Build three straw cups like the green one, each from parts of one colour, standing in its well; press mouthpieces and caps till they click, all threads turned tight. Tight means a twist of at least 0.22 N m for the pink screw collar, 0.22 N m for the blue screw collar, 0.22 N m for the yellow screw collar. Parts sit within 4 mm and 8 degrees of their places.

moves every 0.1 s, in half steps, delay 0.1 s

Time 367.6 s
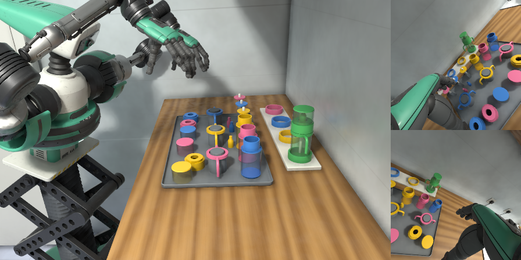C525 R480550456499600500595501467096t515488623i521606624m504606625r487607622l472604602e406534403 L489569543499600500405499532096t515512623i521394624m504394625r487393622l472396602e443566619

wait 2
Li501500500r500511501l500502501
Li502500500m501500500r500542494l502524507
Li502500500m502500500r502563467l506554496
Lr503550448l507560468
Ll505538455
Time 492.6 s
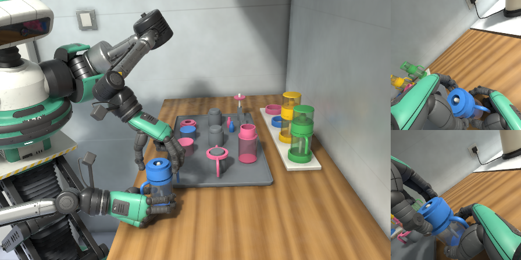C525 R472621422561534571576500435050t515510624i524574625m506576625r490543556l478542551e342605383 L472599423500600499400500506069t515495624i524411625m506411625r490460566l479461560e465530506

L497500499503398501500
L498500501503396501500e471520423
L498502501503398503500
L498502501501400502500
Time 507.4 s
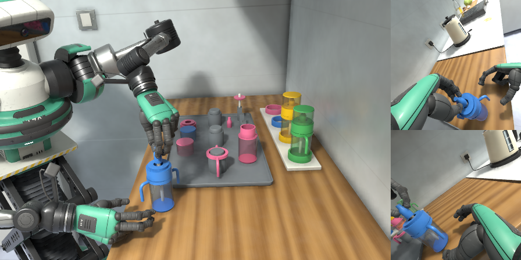C525 R458618406561534571576500435074t515502624i524591625m506591625r490540566l478539560e327592373 L472589424500600496439503579009t515464624i524438625m507441625r490457556l478458551e470538530

L500510500
L499506503500500500500
hold
hold
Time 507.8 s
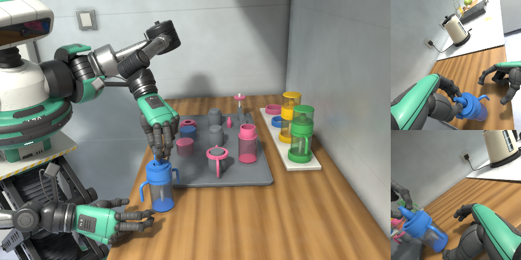C525 R458618406561534571576500435074t515502624i524591625m506591625r490540566l478539560e327592373 L472590424500600496439503579009t515464624i524438625m507441625r490457556l478458551e470539530

L500512500
L498520501
L498526501
L500528500
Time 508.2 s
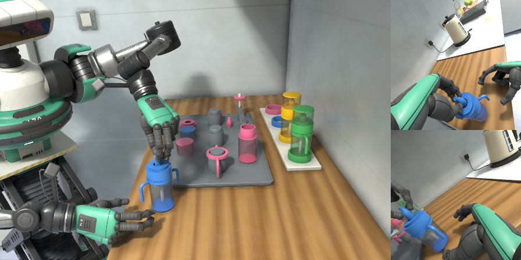C525 R458618406561534571576500435074t515502624i524591625m506591625r490540566l478539560e327592373 L472591424500600495439504579009t515464624i524438625m506441625r490457556l478458551e470539530

L499532503
L499536503t503472488i497514495m499512494
L500536500
L500528500
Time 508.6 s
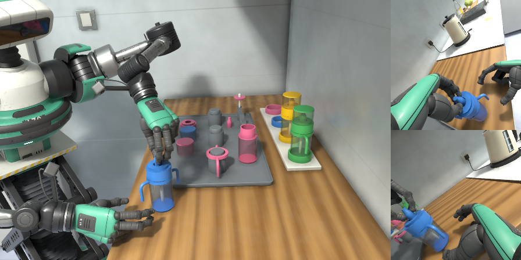C525 R458618406561534571576500435074t515502624i524591625m506591625r490540566l478539560e327592373 L472593424501600494439505579009t515463624i525438625m506441624r490457556l478458551e470540530

hold
hold
L501514502e497492499
L501502502t503479492i498511497m500509496e497492499
L500500500t501493498i499504499m500503499e499498498
